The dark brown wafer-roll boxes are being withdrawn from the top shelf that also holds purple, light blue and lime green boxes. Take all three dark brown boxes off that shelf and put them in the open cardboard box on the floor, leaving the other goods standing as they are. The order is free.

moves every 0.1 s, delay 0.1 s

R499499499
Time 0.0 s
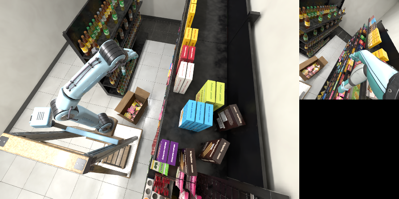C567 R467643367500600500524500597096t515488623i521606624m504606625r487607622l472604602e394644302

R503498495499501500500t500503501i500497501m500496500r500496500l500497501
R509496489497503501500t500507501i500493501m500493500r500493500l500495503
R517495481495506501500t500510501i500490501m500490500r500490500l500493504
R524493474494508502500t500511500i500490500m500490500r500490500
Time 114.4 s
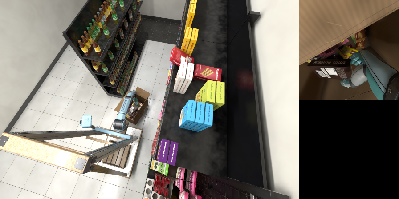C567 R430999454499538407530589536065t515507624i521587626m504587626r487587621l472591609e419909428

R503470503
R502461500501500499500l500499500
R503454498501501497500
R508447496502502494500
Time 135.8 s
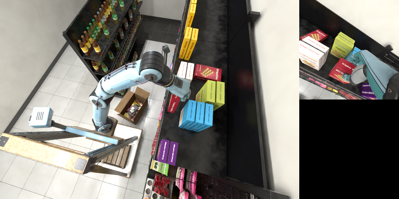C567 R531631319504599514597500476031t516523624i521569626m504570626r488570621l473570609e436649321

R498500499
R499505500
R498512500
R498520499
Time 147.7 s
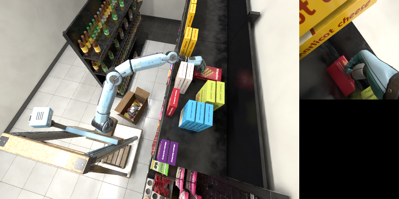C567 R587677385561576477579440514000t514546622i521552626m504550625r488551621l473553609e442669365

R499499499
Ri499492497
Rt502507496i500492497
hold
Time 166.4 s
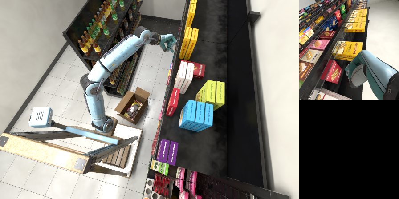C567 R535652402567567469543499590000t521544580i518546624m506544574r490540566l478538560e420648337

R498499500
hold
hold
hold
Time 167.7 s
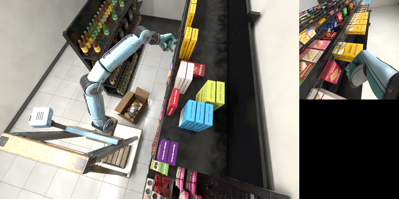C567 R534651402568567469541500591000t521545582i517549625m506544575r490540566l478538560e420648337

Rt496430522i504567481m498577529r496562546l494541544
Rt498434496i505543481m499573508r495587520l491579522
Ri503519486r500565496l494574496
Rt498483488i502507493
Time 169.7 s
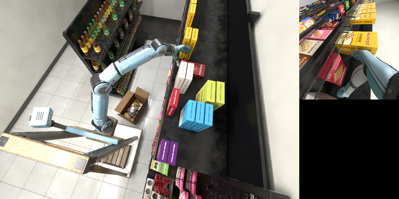C567 R557668395568567469541500591096t515480618i521612619m504616620r488616616l472613596e431652340

R519525493i500501500
R516524495
R513521495t501499500
R511518496t502499500
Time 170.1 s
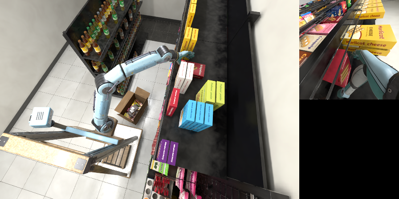C567 R565677393568567469541500591096t515479617i521615619m504615620r488616616l472613596e436654341

R508515496t501499500
R506512497t499500500
R502507499
R501504499t501500500
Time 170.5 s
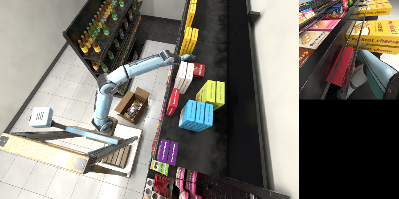C567 R569683392568567469541500591096t515478617i521615619m504615620r488616616l472613596e438655342

R500502500
R500502500501500500500
Rt504500500
R500501500
R500499499
R499498497
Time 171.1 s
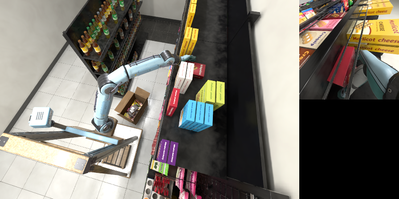C567 R569684392567567469541501591096t514479617i521615619m504615620r488616616l472613596e439655342

R499497497
hold
Rt503500500
Rt500499500l500499501
Rt499499500i500496503m500496503r500497503l500496503
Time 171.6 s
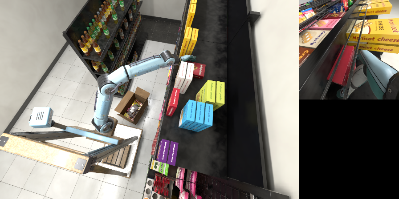C567 R569684391568567469541500591096t517479617i521615619m504615620r488616616l472613596e439655341

Rt498499500r500496503l500495503
Ri500494503m500495503r500495503
Ri500499500m500494503r500494503l500496503
Rm500495502r500494503l500496503
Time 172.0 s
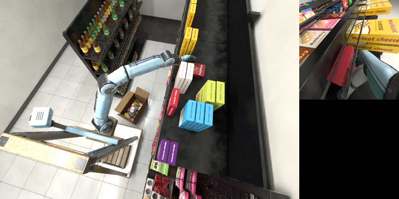C567 R569683391568567470541500591096t515477617i521612621m504610623r488611619l472608599e439655341

Rm500495502r500495502l500496503
Rt501501500m500501500
Rt501506502i500497501m500499500r500498500
Rt500510503i500494502m500498500
Rt500512504i500493503m500496501
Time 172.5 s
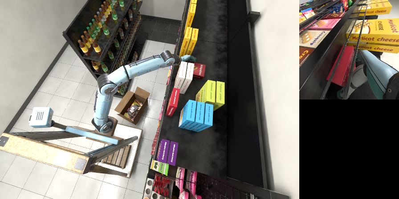C567 R569683391568567470541500591096t515479618i521612620m504608625r488605622l472604603e439655341

Rt500508503m500495501
Rt501504502i500494502m500493501
Rt502503501
hold
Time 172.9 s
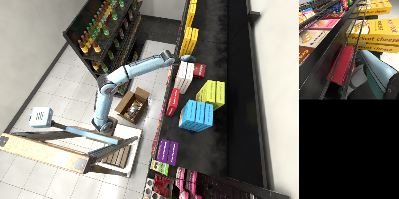C567 R569683391568567469541500591096t513486621i521609621m504607625r488605622l472603603e439655341

hold
R498500500501502500500
R498500501501504500500
R497500503500507500500
R496499504500509499500t504502501
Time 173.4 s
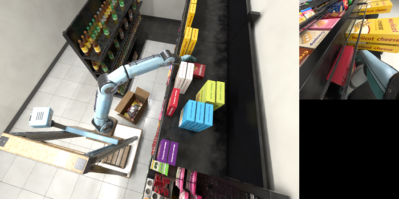C567 R569683391566567468543500590096t513486620i521609622m504607625r488605622l472603603e438655342

R496499505500511499500
R496499504501512499500
R496499505501512499500
R495499505501513499500
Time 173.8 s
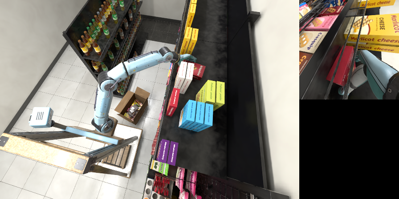C567 R568683392562567460554500584096t514486620i521608622m504607625r488605622l472603603e437657348

R495499505500513499500
R496499505500513499500
R496500504500513499500
R496500504500513499500
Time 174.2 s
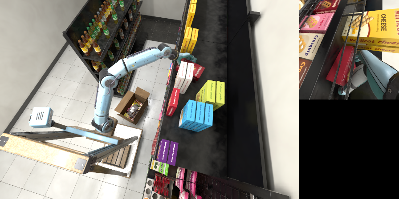C567 R567683394555567451566500575096t515486621i521608622m504607625r488605622l472603603e436660355

R496500504500512500500
R497499504500511500500
R497499504501509499500
R497499503501508499500i499495502m499493502
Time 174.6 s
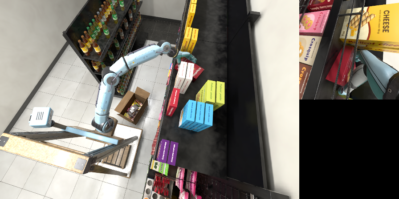C567 R565683395548567444576501565096t515486621i521608622m504607625r488605622l472603603e438664361

hold
R498500500500503499500
hold
hold
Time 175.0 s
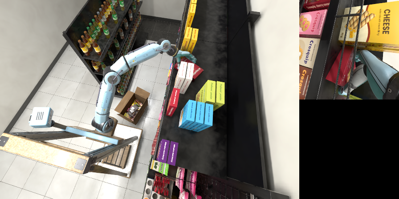C567 R565683395545567441579500561096t514485620i520608622m503606626r488605622l472603603e438666364

R499500500
Rt502502500i500496501m500495500
Rt501501500i500499500m500498500
Rt500499500i500501500m500501500
Ri500502499m500501500r500501500l500501500
Rt501499499i500501499m500501499r500502500l500501499
Rt501499499i500501499m500501499r500502500l500502499
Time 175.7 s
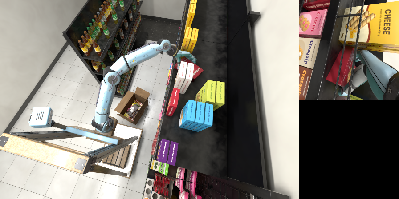C567 R565683395545567441579500561096t513483620i520610621m504608625r488605622l472603603e438666364

Rt503497499i500503498m500503498r500503499l499506496
Rt504494498i500506497m500507496r500507496l500506496
Rt502493496m500509494r500508495l500509493
Rt501493495r500509495
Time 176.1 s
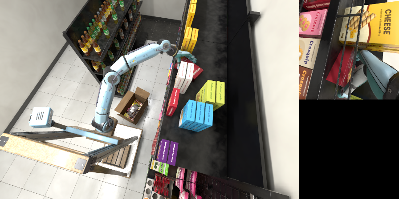C567 R565683395545567441579500561096t515478618i520614618m503613622r488611619l472606601e438666365

R499498498t499496497i501502499
R503498494502499502500t499500500r500503498l499506495
R507497490504497504500t502502502l500504497
R510496486506496505500
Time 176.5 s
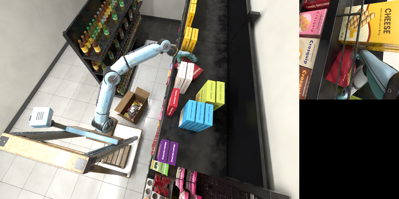C567 R566683395545568442579500561096t515475615i521617617m503618618r488618615l472612597e439666364

R511495486507496505500t500501501l499503498
R511496486507496505500
R511497486507496505500
R510499485507496505500l500501499
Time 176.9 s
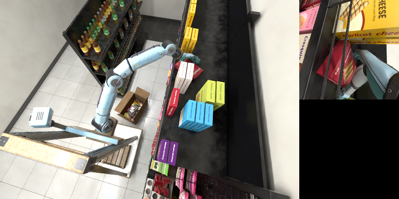C567 R570683390543575450576500565096t515476616i521617617m503618618r488618615l472614595e444665358

R509501486507496505500
R506502490
R503502495
hold
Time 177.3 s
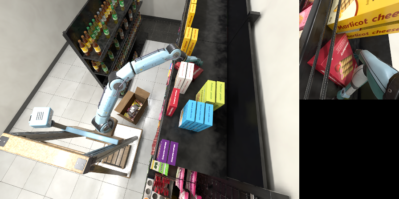C567 R573684387541580457573500568096t515476616i521617617m503618618r488618615l472614595e449665353

hold
hold
Rt500501501i500499501m501498501r500499501l500498501
Rt500505503i500496503m501495503r500495503l500495504
Rm500495503r500495503l499494504
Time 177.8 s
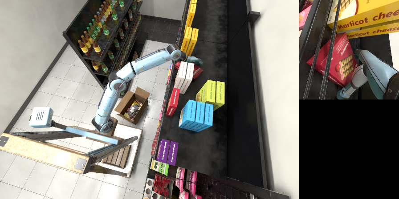C567 R574684387541581457573500568096t515477617i521617618m504617619r488618615l473611597e449665353

Rt500504502i500495503m500496503r500495503l499494504
Rt500502501i500495503m500496503r500496503l500494504
Rt500497498i500499500m500495503r500496503l500497502
Rm500495503r500495503l500498501
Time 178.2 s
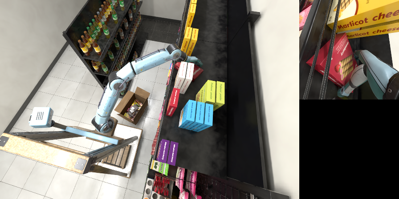C567 R574684387541581457573499568096t515481619i521612621m504611623r488611619l472604603e449665353

Ri500501499m500495501r500494502l500497502
Rm500495501r500494501l500496502
Ri500502499m500495500r500495500l500495502
Rm500494500r500495500l500497501
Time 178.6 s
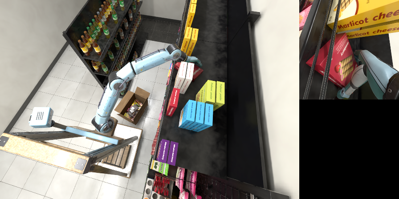C567 R574684387541581457573500568096t515478617i521613620m504604625r488604622l472598606e449665353

R498499499m500495500r500495500
Rm500495500r500495500l500498501
Rt500503501i500499500m500499500r500502500l500506498
Rt500509504i500496502m500498501
Rt500514505i500493502m500497500
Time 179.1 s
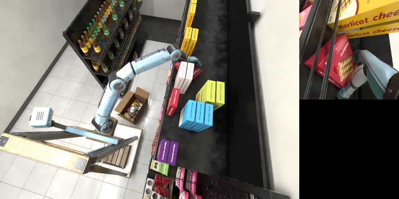C567 R573684387541581457573500568096t515478617i521614619m504600625r488600622l472596606e449665353

Ri500494502m500495500r500499500
Rt501509502i500495502m500490500r500497501l500499500
R499500500m500487501r500495501l500499501
hold
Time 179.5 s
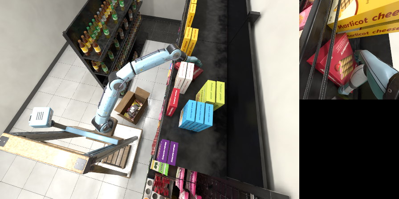C567 R573684386540581457573500568096t514487621i521608621m504603625r488603622l472601604e449665353

hold
R500498500499500498500
R501495500497499497500
R501492501495498495500
R502489501494498493500
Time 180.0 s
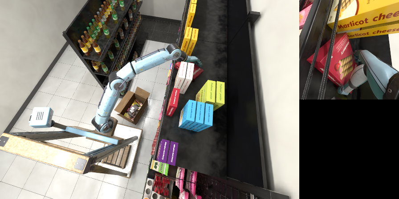C567 R574683387542579456572500569096t516487621i521608622m504602625r488602622l472600605e449665353

R502487501492497491500t497505501i500496502
R502485501491496489500
R501484502490494488500
R500484502490493488500
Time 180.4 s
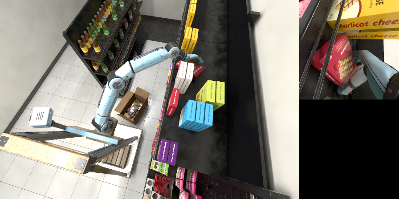C567 R576679387552570450570499572096t516486621i521609622m504601625r488602622l472600605e447665354

R498485502490491488500t496505501i500495502r500496501
R497486502490490487500
R495487503491489487500
R495489503492488488500
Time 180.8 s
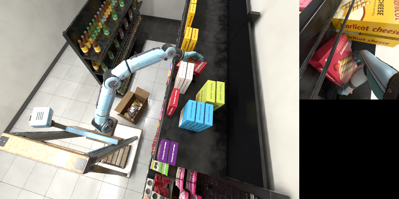C567 R576673388566555449561499579096t516485621i521609622m504601626r487601622l472600605e442662354

R494489502493487489500
R494490501493487489500
R492491501494487488500
R491491501494488487500
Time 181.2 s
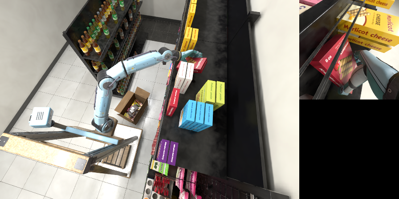C567 R575669389580541456549499587096t516485621i521609622m504601626r487601622l472600605e435657350

R488491502494489487500
R487490502494491486500
R485490503494493484500
R484490504494495483500
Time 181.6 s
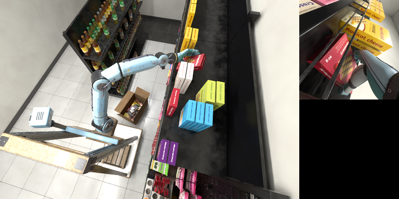C567 R572666391590524464537499593096t515485621i521609622m504601626r487601622l472600605e429653346

R483489504494496484500i501494501m501489500
R483489503495497485500
R484490502496498486500e475509527
R485492503496498487500i500498501r501496501e479510527
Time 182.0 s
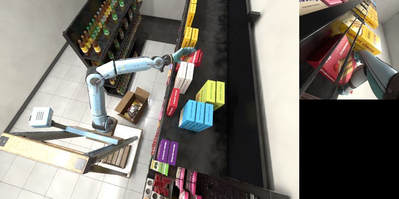C567 R567662392595504468532498595096t515485621i521606622m504601626r487601622l472600605e419654354

R487493502497499489500e483510524
R489494501497500491500e487510520
R493496500498500494500e492507513
hold
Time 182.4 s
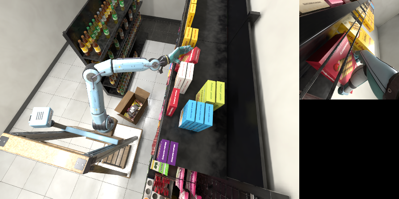C567 R563660393595491470530498595096t515485621i521607622m504601626r488601622l472600605e413658362

hold
R499499499
hold
R498499499
R495498500499500497500
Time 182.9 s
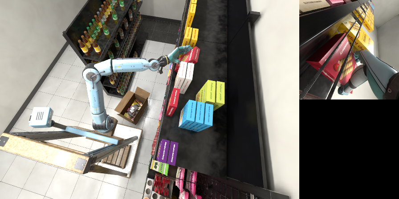C567 R563659393595489470530498595096t515485621i521607622m504601626r488601622l472600605e412659364

R492497501498500494500
R489497502497500491500
R487498502497500489500
R485498502496501487500
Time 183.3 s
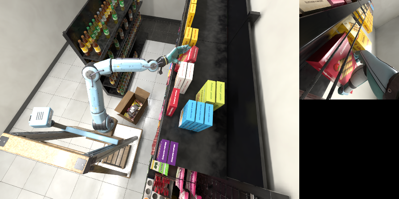C567 R560659394594482470530498595096t515485621i521607622m504601626r488601622l472600605e409661368

R483499503495501485500
R482500504495500484500
R481501504495500483500
R482501503496500484500
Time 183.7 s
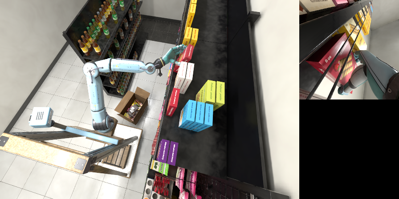C567 R555658396589464472530498596096t515485621i521607622m504601626r488601622l472600605e405669379

R484502503496501485500
R486503502496501488500
R489504501497500490500
R491502501497500492500
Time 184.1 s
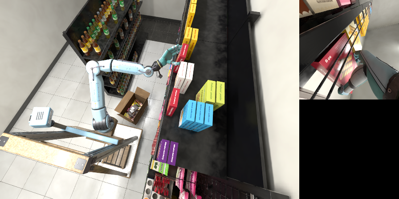C567 R549659397581448474530498595096t515485621i521607622m504601626r488601622l472600605e402680390

R493502500498500493500
hold
hold
hold
